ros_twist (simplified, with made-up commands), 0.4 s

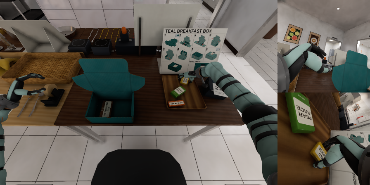R 629 -331 800, 26 -13 -96, 44 90 0, 63, tips 12 3 105, 17 78 106, 3 79 105. L 418 414 1018, 36 -91 -20, -81 -20 -56, 37, tips 13 -14 104, 18 -64 105, 4 -64 105. Base. Head 0 47. Camera 139 0 1351, 57 0 -82, 0 -100 0

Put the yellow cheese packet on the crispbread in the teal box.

right_twist: {linear: {x: 0.000, y: 0.001, z: -0.002}, angular: {x: 0.00, y: 0.00, z: 0.00}}
right_gripper: {position: 0.058}
right_thumb: {thumb_x: 0.000, thumb_y: 0.007, thumb_z: 0.000}
right_index: {index_x: 0.000, index_y: -0.010, index_z: 0.000}
right_middle: {middle_x: 0.000, middle_y: -0.011, middle_z: 0.000}
left_twist: {linear: {x: 0.000, y: 0.000, z: 0.000}, angular: {x: 0.00, y: 0.00, z: 0.00}}
left_gripper: {position: 0.037}
left_thumb: {thumb_x: 0.000, thumb_y: 0.000, thumb_z: 0.000}
left_index: {index_x: 0.000, index_y: 0.000, index_z: 0.000}
left_middle: {middle_x: 0.000, middle_y: 0.000, middle_z: 0.000}
cmd_vel: {linear: {x: 0.000, y: 0.000}, angular: {z: 0.000}}
head: {pan: 0.00, tilt: 0.00}
